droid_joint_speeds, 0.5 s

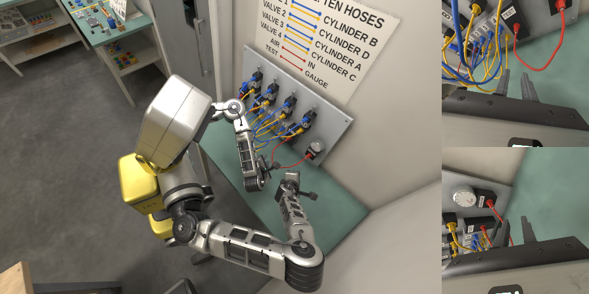R joints 117 42 -144 117 18 -27 -20, 517 -144 129, 67 36 -65, -26 -71 -66, 25. L joints 94 -15 -113 89 61 -115 -88, 429 -15 144, 63 57 -53, 11 -73 -67, 24. Torso joints 404. Base. Camera 110 -379 986, 16 51 -84, 93 -37 -5

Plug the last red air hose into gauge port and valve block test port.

[0.03, -0.06, 0.13, 0.28, 0.65, -0.88, -0.19, 0.78, 0.25, 0.03, 0.02, 0.53, 0.46, 0.15, 0.81, 0.78, 0.002, 0.000, 0.000, 0.000]
